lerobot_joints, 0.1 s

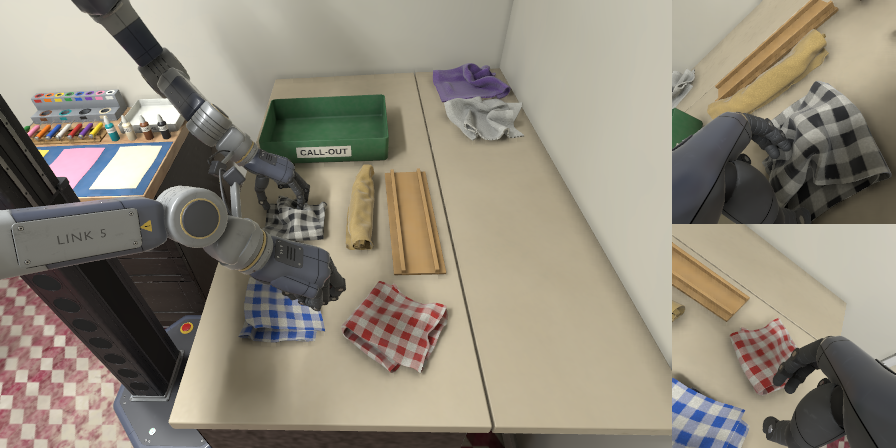R joints 65 75 -114 96 45 -38 53, 512 -251 127, -1 10 -99, 100 6 -1, 32, tips 15 23 125, 24 70 126, 6 70 125, -10 41 66, -22 40 59. L joints 65 23 -117 97 -13 -66 63, 413 73 23, 2 0 -100, -100 -2 -2, 62, tips 15 -8 124, 24 -85 126, 6 -85 125, -10 -40 66, -22 -39 59. Torso joints 807. Base. Camera 602 -631 641, -8 71 -70, 100 4 -7
{"right_j1.pos": 64.6, "right_j2.pos": 75.4, "right_j3.pos": -113.7, "right_j4.pos": 96.1, "right_j5.pos": 45.4, "right_j6.pos": -37.8, "right_j7.pos": 53.0, "right_grip.pos": 34, "right_thumb_x.pos": 15.0, "right_thumb_y.pos": 22.8, "right_thumb_z.pos": 124.8, "right_index_x.pos": 24.0, "right_index_y.pos": 69.9, "right_index_z.pos": 125.6, "right_middle_x.pos": 6.0, "right_middle_y.pos": 70.4, "right_middle_z.pos": 125.4, "right_ring_x.pos": -9.7, "right_ring_y.pos": 40.6, "right_ring_z.pos": 65.5, "right_little_x.pos": -21.5, "right_little_y.pos": 39.6, "right_little_z.pos": 59.0, "left_j1.pos": 64.7, "left_j2.pos": 22.8, "left_j3.pos": -117.1, "left_j4.pos": 96.8, "left_j5.pos": -13.1, "left_j6.pos": -65.5, "left_j7.pos": 62.9, "left_grip.pos": 64, "left_thumb_x.pos": 14.9, "left_thumb_y.pos": -8.4, "left_thumb_z.pos": 124.3, "left_index_x.pos": 24.1, "left_index_y.pos": -85.1, "left_index_z.pos": 125.5, "left_middle_x.pos": 6.2, "left_middle_y.pos": -85.2, "left_middle_z.pos": 125.1, "left_ring_x.pos": -10.1, "left_ring_y.pos": -40.1, "left_ring_z.pos": 66.3, "left_little_x.pos": -21.7, "left_little_y.pos": -39.1, "left_little_z.pos": 59.5, "t1.pos": 807.4, "forward.pos": 0.0, "left.pos": 0.0, "turn_left.pos": 0.0}

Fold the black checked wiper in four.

{"right_j1.pos": 64.6, "right_j2.pos": 75.4, "right_j3.pos": -113.7, "right_j4.pos": 96.1, "right_j5.pos": 45.4, "right_j6.pos": -37.8, "right_j7.pos": 53.0, "right_grip.pos": 33, "right_thumb_x.pos": 15.4, "right_thumb_y.pos": 22.1, "right_thumb_z.pos": 124.1, "right_index_x.pos": 24.0, "right_index_y.pos": 69.8, "right_index_z.pos": 125.6, "right_middle_x.pos": 6.0, "right_middle_y.pos": 70.9, "right_middle_z.pos": 125.6, "right_ring_x.pos": -9.7, "right_ring_y.pos": 40.6, "right_ring_z.pos": 65.7, "right_little_x.pos": -21.4, "right_little_y.pos": 39.6, "right_little_z.pos": 59.0, "left_j1.pos": 64.7, "left_j2.pos": 22.9, "left_j3.pos": -116.9, "left_j4.pos": 97.5, "left_j5.pos": -12.9, "left_j6.pos": -66.1, "left_j7.pos": 62.5, "left_grip.pos": 64, "left_thumb_x.pos": 15.1, "left_thumb_y.pos": -8.1, "left_thumb_z.pos": 124.2, "left_index_x.pos": 24.5, "left_index_y.pos": -85.4, "left_index_z.pos": 125.3, "left_middle_x.pos": 6.3, "left_middle_y.pos": -85.6, "left_middle_z.pos": 125.1, "left_ring_x.pos": -10.1, "left_ring_y.pos": -40.2, "left_ring_z.pos": 65.8, "left_little_x.pos": -21.0, "left_little_y.pos": -39.0, "left_little_z.pos": 58.7, "t1.pos": 807.4, "forward.pos": 0.0, "left.pos": 0.0, "turn_left.pos": 0.0}
